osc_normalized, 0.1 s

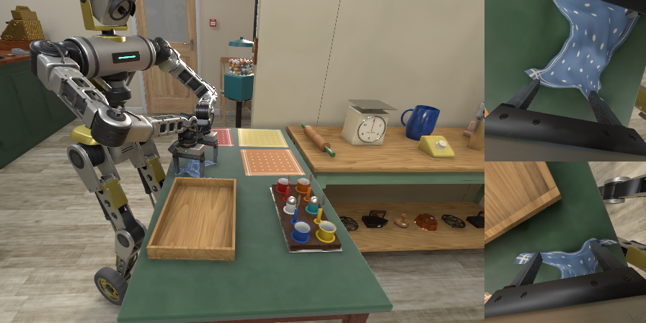R 339 21 13, 0 0 -100, -97 -22 0, 93. L 314 156 13, 0 -1 -100, -98 -22 0, 94. Base. Camera 909 -700 543, -38 80 -46, 89 45 4

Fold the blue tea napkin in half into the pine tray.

[0.019, 0.020, 0.000, -0.001, -0.001, 0.055, -0.69, -0.010, 0.006, 0.000, 0.008, -0.009, 0.046, -0.70, 0.000, 0.000, 0.000]
